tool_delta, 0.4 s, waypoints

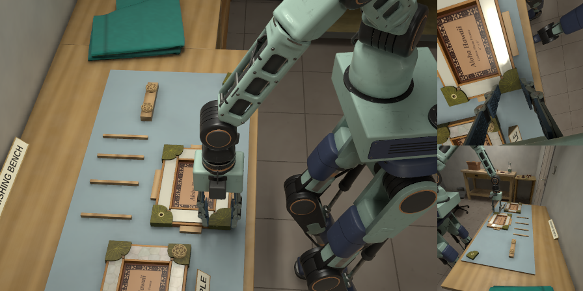R -8 989 696, 0 100 0, 100 0 -6, 47. Base. Camera 1037, -1 74 67, 100 1 0

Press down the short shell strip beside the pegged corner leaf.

R500500501500500500510 B500500500
